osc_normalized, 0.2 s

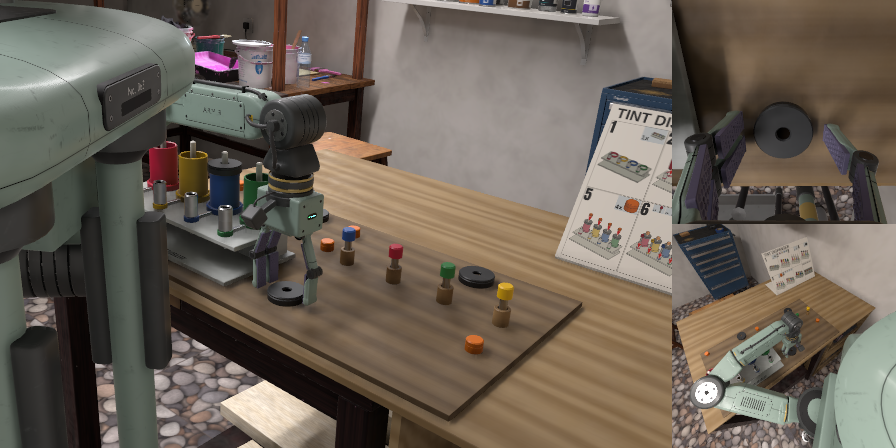R 394 -263 31, 0 0 -100, -57 -82 0, 78. Base. Camera -534 -393 498, 93 6 -36, 9 -99 6

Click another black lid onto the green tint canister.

[-0.001, -0.002, -0.012, 0.000, 0.000, 0.000, -0.29, 0.000, 0.000, 0.000]
